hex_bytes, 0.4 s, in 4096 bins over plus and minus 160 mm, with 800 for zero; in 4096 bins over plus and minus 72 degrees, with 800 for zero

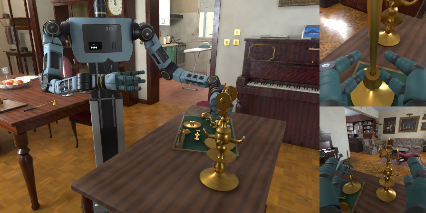R -78 191 885, 100 -6 -5, -5 0 -100, 112, tips 19 -66 131, 19 66 131, -19 66 131, -19 -66 131. L 304 396 1034, 4 52 -85, -100 0 -4, 36, tips 19 26 131, 19 -26 131, -19 -17 129, -19 17 129. Base. Camera 570, 0 32 95, 100 0 0

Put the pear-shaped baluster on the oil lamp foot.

8008008008008008000008008008008008008008008008008008008006D98028B7800800800AD5800800800800800800800800800800800800800800800
